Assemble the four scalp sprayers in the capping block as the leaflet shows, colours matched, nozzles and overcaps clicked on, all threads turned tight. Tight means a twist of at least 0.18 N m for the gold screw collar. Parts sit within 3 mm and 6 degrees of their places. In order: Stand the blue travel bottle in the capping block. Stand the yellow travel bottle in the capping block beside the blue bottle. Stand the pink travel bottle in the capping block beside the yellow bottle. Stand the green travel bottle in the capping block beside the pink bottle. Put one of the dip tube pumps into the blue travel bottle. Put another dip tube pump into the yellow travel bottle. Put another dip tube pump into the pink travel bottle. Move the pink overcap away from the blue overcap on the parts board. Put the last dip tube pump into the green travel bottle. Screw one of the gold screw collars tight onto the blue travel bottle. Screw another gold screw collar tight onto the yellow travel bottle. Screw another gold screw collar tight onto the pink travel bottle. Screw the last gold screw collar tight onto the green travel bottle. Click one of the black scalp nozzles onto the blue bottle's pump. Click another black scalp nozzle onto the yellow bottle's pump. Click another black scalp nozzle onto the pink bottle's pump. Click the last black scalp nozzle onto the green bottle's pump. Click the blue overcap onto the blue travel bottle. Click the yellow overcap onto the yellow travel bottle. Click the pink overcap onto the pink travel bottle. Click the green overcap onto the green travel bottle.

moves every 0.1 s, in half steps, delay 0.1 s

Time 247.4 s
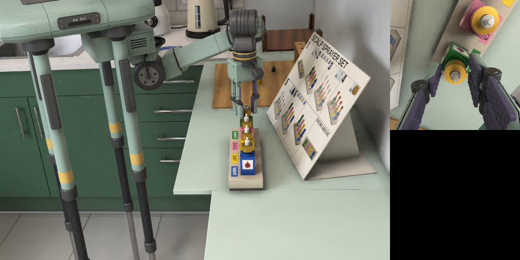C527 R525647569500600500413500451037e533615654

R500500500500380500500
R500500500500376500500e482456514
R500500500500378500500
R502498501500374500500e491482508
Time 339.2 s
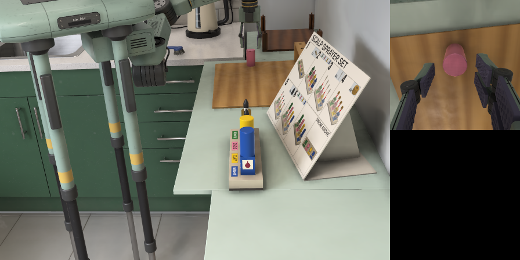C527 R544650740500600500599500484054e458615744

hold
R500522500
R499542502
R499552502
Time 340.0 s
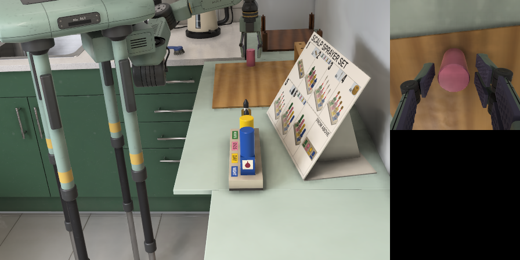C527 R544661740500600500599500483054e456620745

hold
R500500500
R499498502500500500460
R499498502500500500460
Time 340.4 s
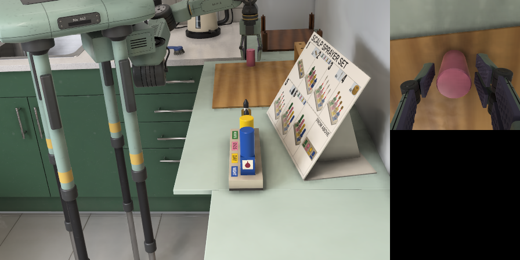C527 R544663740500600500599500483054e456621746

R500500500500500500460
R500500500500500500460
R500500500500500500460
R500500500500500500465
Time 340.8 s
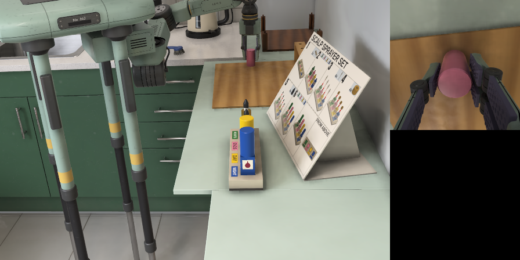C527 R544663740500600500599500483035e456621746

hold
hold
hold
hold
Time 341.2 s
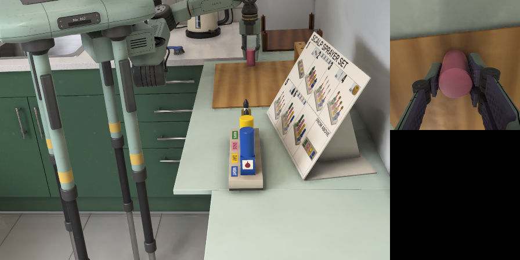C527 R544663740500600500599500483034e456621746

hold
hold
R499500502
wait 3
R499476492
R499454479
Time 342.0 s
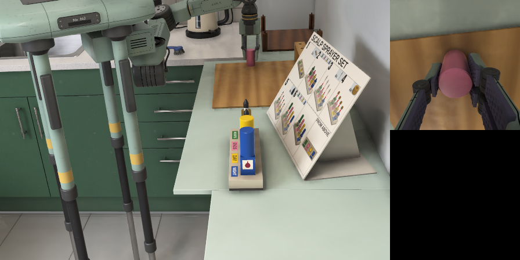C527 R544662739500600500599500484034e456621746

R495452445e505470491
R491464414e503470490
R488474396e506472489
R488476393e512474489
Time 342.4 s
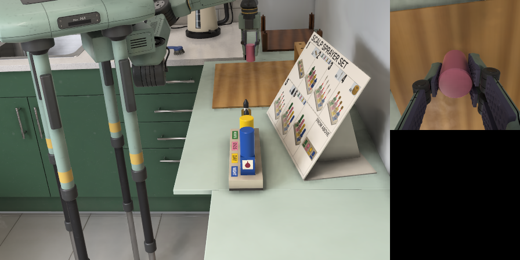C527 R543654727500600501599500484034e457616744

R488476393e517474488
R488476393e522472485
R489476394e526470483
R489476392e532466479
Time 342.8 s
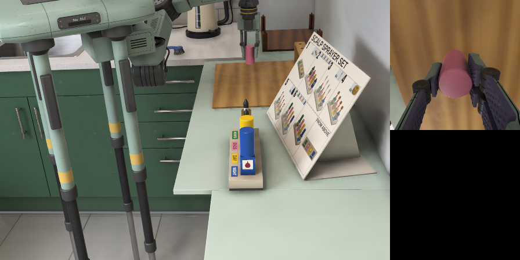C527 R540648702500600501599500484034e461608740

R489476392e534464476
R487476390e549482480
R489476392e561494482
R489476394e563490476
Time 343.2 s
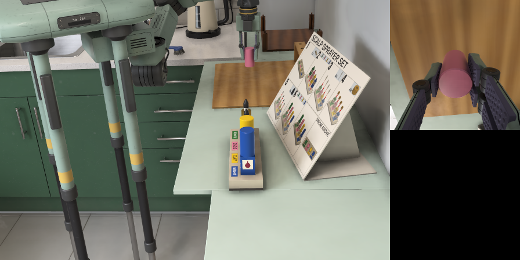C527 R537643680500600501599500484034e470604736

R489476392e572494470
R488476393e574492464
R489478392e582498458
R489476392e578492450
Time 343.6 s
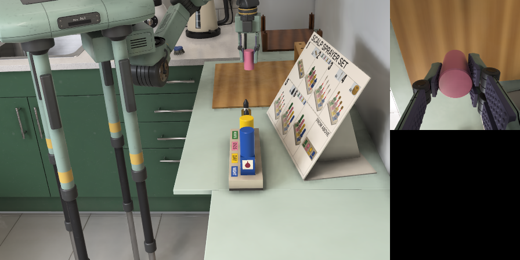C527 R535639660500600501599500484034e482602731

R489476392e583498443
R490476397e575490437
R488476396e577496431
R489476392e573490420
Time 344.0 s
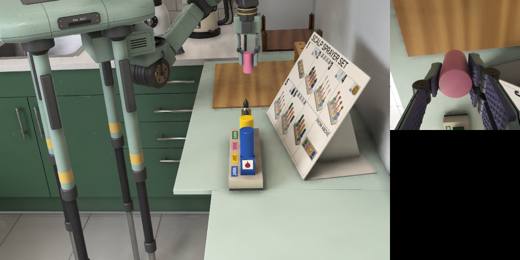C527 R533634638500600501599500484034e498600719

R489476392e571496413
R489476394e561492410
R489476394e559500404
R489476392e547492399
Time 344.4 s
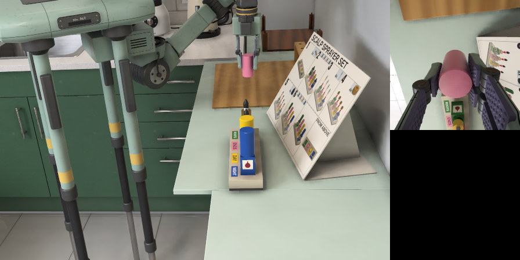C527 R531629616500600501599500483034e513599701

R489478392e542496395
R488476396e535498395
R488478396e521492397
R488476393e505482397
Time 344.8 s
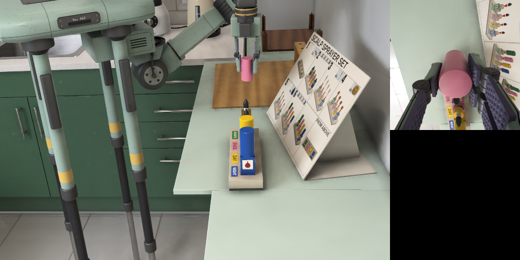C527 R528623590499600501599501483034e523597673

R489476394e503492393
R489476394e504504386
R489478392e494502385
R489482394e480494393
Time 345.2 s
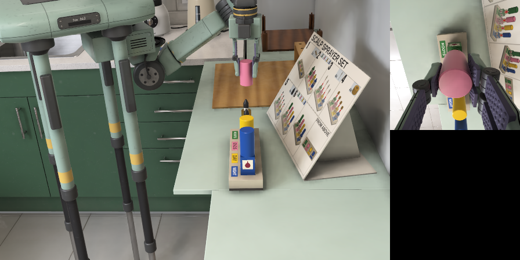C527 R525618568499600501599501483034e523596649

R491506411e483502418
R493534428e493514441
R498552458e506520477
R501550483
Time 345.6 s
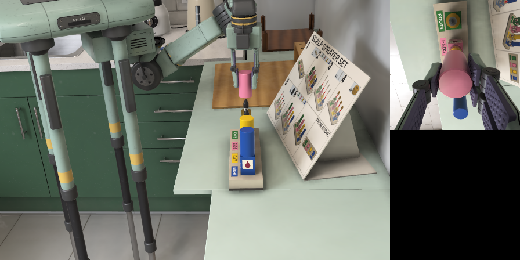C527 R523623553500600501599500483034e521598635

R501532498
hold
hold
hold
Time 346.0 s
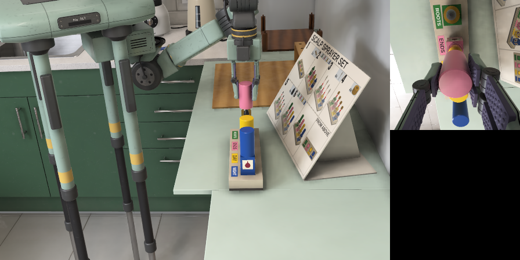C527 R523627552500600500599500484034e522600636

R503514500
R501532498
R501544498
R500548500
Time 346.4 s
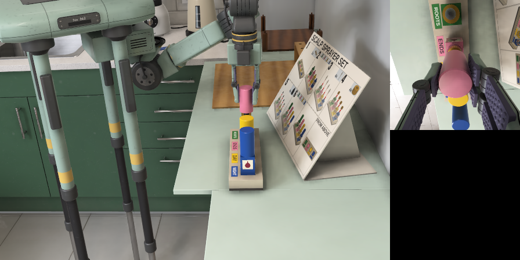C527 R524633552500600500599500483034e524602637

R500548500e513516513
R500546500
R500538500
R500532500
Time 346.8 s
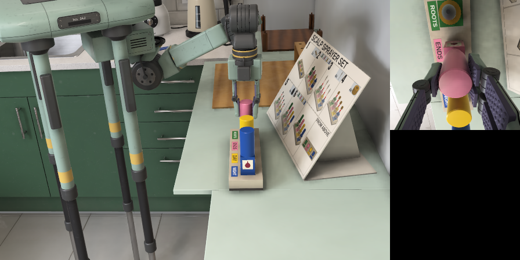C527 R524641552500600500599500483034e526605638

R500526500
R500520500
hold
hold
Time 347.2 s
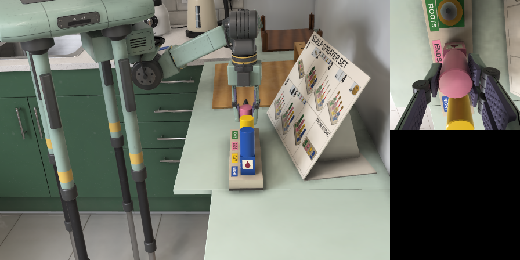C527 R523644552501600500599499483034e527607639

R503504500
R502494501
R500484500
R500476500
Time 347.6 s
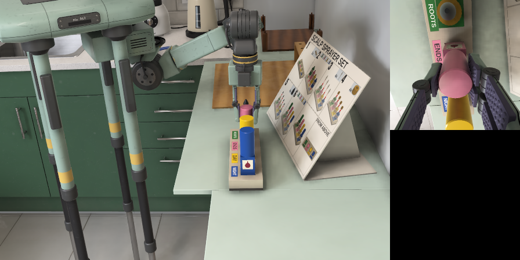C527 R524643552500600500599500484034e527607639

R500482500e491486498
R500492500
hold
hold
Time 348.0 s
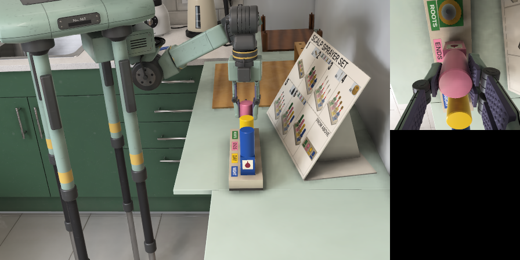C527 R524641552500600500599500484034e526606639

hold
R500508500
R500518500
R500524500
R500522500500500500520
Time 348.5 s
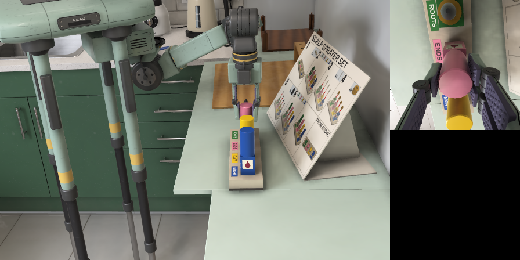C527 R524644552500600500599500483034e527607639

R500514500
hold
hold
hold
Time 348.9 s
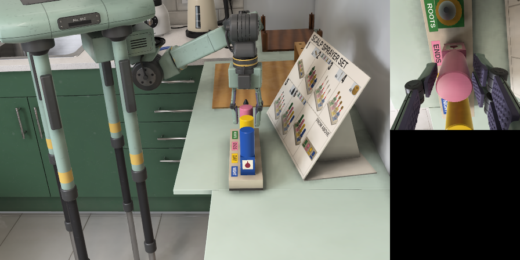C527 R524646552500600500599500484054e527608639

hold
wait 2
R500474503
R501446506500502500500
R502426520500506497500e484464510
